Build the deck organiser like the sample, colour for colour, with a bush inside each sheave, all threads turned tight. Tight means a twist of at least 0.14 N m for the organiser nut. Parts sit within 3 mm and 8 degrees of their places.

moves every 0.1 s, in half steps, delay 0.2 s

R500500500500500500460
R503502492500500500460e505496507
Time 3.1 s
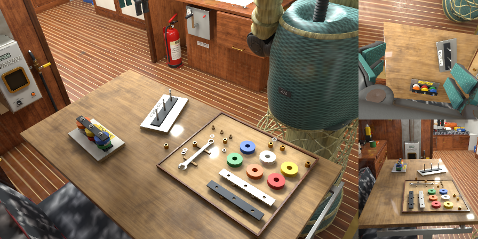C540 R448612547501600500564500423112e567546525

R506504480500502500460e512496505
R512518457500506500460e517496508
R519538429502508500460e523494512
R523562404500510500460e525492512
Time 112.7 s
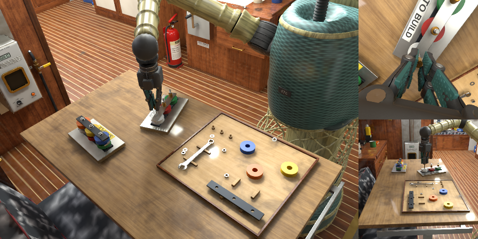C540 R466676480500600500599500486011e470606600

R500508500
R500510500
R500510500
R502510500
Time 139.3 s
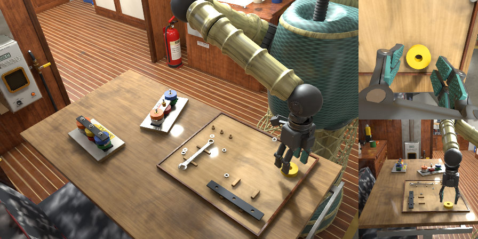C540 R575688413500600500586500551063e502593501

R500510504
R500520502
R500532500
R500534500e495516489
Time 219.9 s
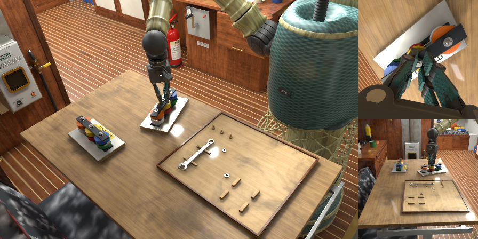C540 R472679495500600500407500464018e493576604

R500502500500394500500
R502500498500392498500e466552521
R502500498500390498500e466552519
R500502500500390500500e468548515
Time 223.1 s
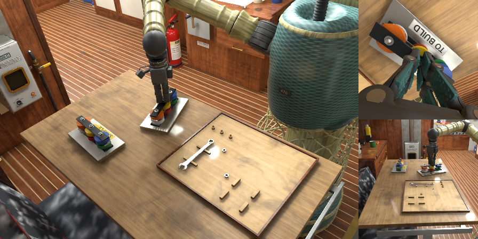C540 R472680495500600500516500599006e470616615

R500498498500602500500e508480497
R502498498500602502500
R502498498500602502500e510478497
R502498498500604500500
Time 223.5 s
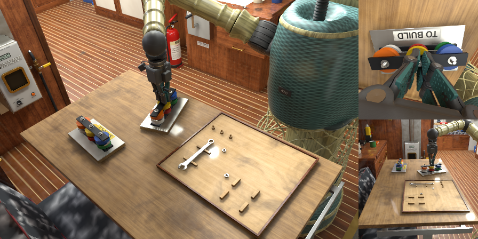C540 R472680495500600500579500561006e472611615

R502498498500604500500e510476497
R502498498500602500500
R502498498500602500500e513472495
R502498498500602502500
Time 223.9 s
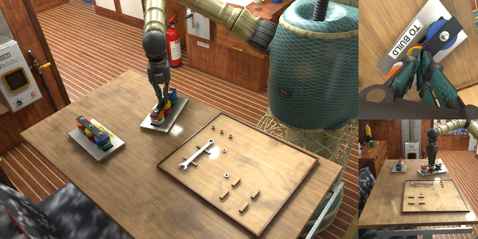C540 R472680495500600500599500488006e474606614

R502498498500602502500e515472495
R502498498500602500500
R502498498500600500500e517468494
R502498498500590502500
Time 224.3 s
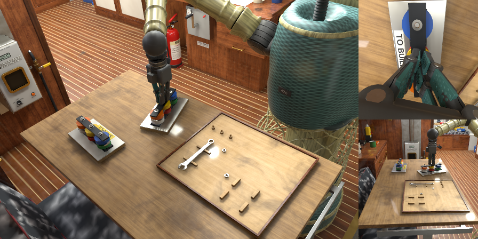C540 R472680495500600500563500422006e477599613

R502498498500574502500e515476493
R502498498500556500500
R502498498500538500500
R502498498500520500500
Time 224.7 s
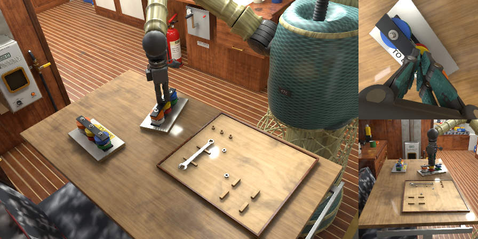C540 R472680495500600500512500401006e480594611

R502496498500508500500
hold
hold
R502496498500512500500
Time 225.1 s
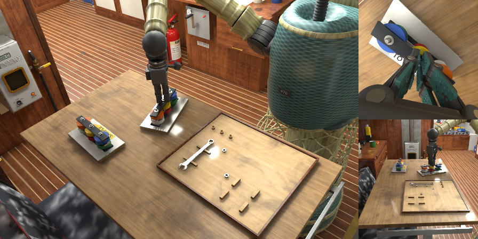C540 R472680495500600500502500400006e481593611

R502496498500524500500
R502496498500528500500e504494498
R502496498500526502500
R502496498500516500500
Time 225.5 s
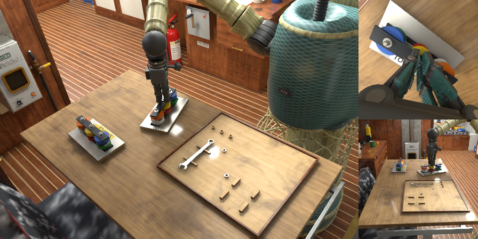C540 R472680495500600500489500401006e482591611

R502496498500506500500
hold
hold
R502496498500502500516
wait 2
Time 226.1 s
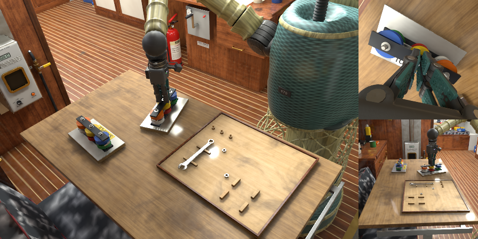C540 R472680495500600501481501402006e483591610

hold
hold
hold
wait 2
R500492500
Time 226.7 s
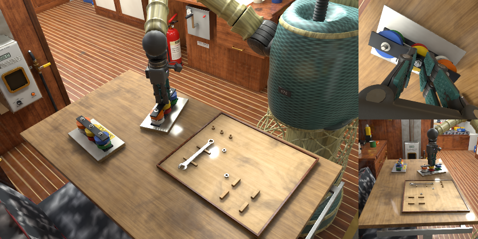C540 R472680495500600500481500402022e483590610

R500474500
R505464494500496500500
R512470481500492500500e503490490
R526484460500486500500e497488466
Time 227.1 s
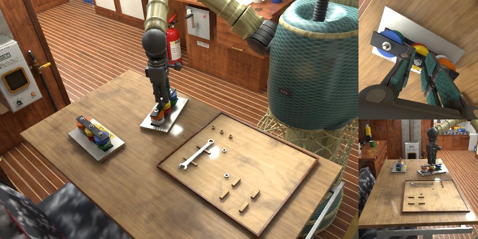C540 R472676495500600500481500402022e484589611

R540494436500478500500e494482439
R555498413500468500500e492476413
R566500398500462500500e494478395
R571500390500460500500e497482387
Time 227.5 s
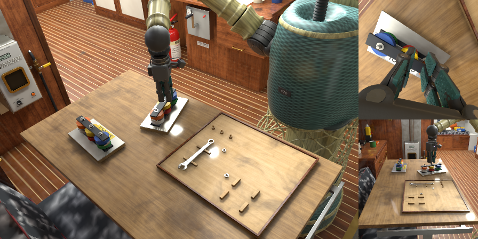C540 R479673484500600500495500400022e483585598

R571500388498458500500e499488385
R571500388498458500500e501492384
R571500388498458500500e505498384
R571500388498458500500e509502384
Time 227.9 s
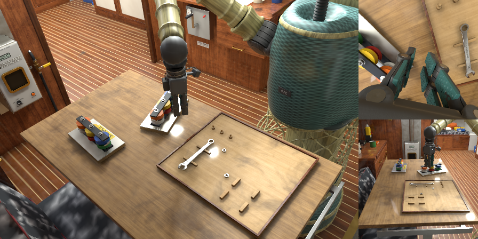C540 R493673461500600501525501403022e483582572

R571502388498458498500e511508385
R571512388500458498500e514516381
R571532388500458500500e516526377
R567552394498460500500e514536381
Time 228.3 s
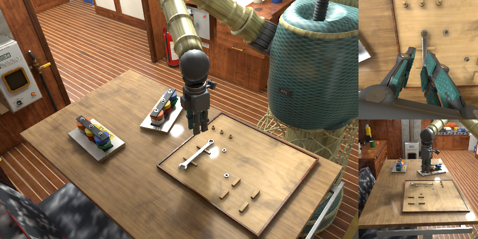C540 R509673437500600501554500416022e486583546

R559570405498464500500e513544391
R545568428498474500500e510542413
R531552453498482500500e505532444
R514528475496490500500e503518472
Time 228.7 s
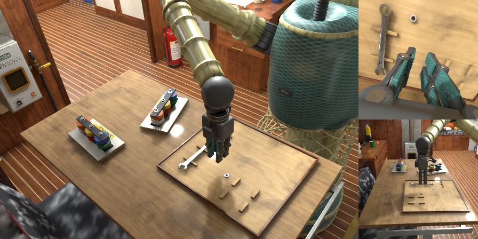C540 R523686416500600501575501434022e489592522

R505510492e499508492
R500500498
hold
hold
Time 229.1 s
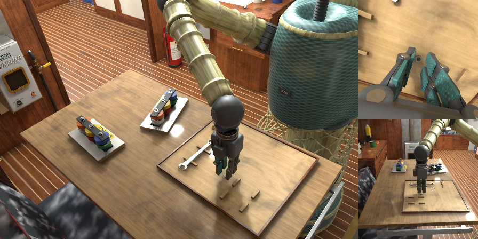C540 R526691411500600500579500439022e489594518

R498502500
R500506500
R502510500
R502510500
